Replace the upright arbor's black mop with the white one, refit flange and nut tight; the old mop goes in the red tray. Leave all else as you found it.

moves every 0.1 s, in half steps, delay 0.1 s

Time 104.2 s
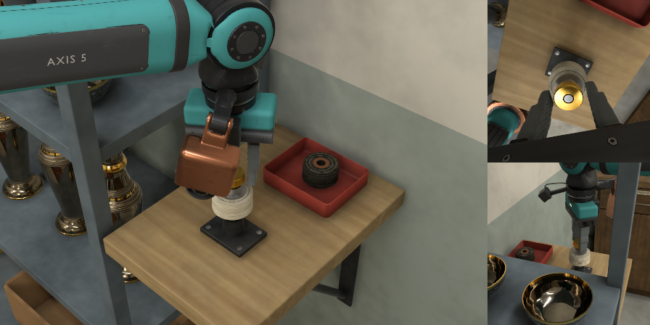C540 R499654422500600500600500497042

R498498500500352500500
R498498500500352500500
R496498500500350498500
R496498500500350498500
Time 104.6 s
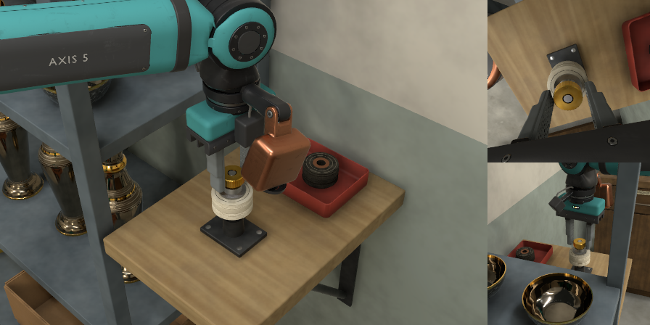C540 R499654422499600500569500572041

R496498500500352498500
R498496500500352498500
R498498500500352500500
R498496498500352500500
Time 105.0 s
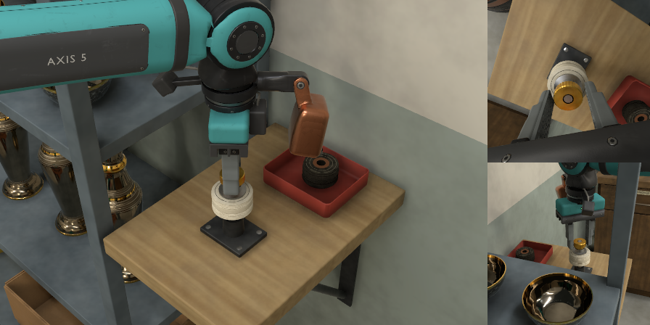C540 R499654422500600500493500600041

R498498498500352500500
R498498498500352500500
R498498500502356500500
R498498500500380500500
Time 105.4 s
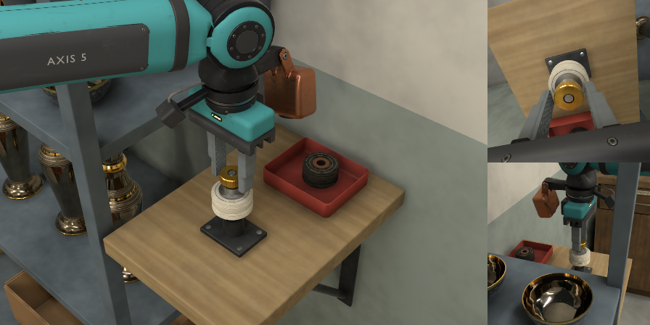C540 R499654422500600500422500562041

R498498500500418500481
R498498500500484500500
R498498500502546500500
R498498500502598500500
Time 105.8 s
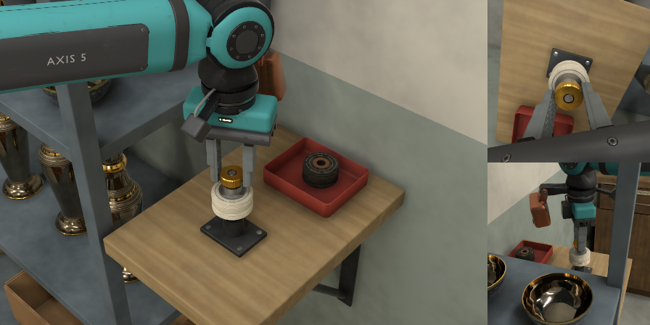C540 R499654422500600500404500527033

R498498500500624500500
R498498500500636500500
R498498500500638500500
R498498500500640500500
